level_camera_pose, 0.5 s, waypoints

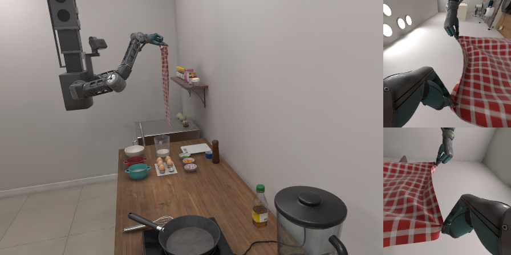R -195 1 2075, 88 43 19, 2 -45 89, 0, tips 15 39 125, 17 52 126, 6 45 63, -10 44 56. L -276 0 2418, 82 54 19, -45 42 79, 0, tips 13 -40 125, 17 -50 125, 7 -45 63, -10 -43 55. Base. Camera 827, -2 30 95, 100 5 0
R451500769588543519502455589000t500500500i500500500m500500500r500500500 L431500854582554519455542579000t500500500i500500500m500500500r500500500 B500500500

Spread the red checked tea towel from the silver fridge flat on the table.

Rt505537480i508462477 L431500854582554518455542579000t506463481i508535478 B501381499
